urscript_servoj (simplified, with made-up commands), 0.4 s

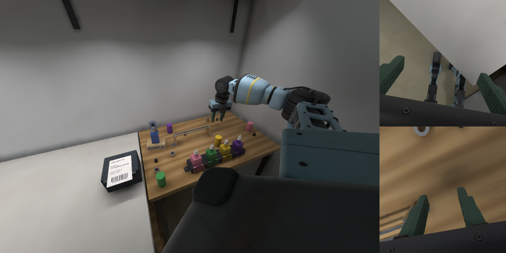R joints 105 95 -73 84 88 -84 33, 392 -692 76, 9 -8 -99, -69 -72 0, 44. L joints 152 34 -90 105 118 -99 73, 442 134 272, 0 0 -100, 0 -100 0, 110. Torso joints 340. Head -57 34. Camera 184 -75 458, 45 -69 -57, -84 -54 0
right: servoj([1.8360, 1.6593, -1.2818, 1.4593, 1.5327, -1.4705, 0.5741])
right: rq_move(154)
left: servoj([2.6483, 0.5964, -1.5795, 1.8313, 2.0676, -1.7285, 1.2752])
left: rq_move(0)
set_torso([0.340])
set_head([-1.0001, 0.6012])

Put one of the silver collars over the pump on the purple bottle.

right: servoj([1.8433, 1.3956, -1.2352, 1.0211, 1.4199, -1.4335, 0.4687])
set_head([-0.9990, 0.6014])
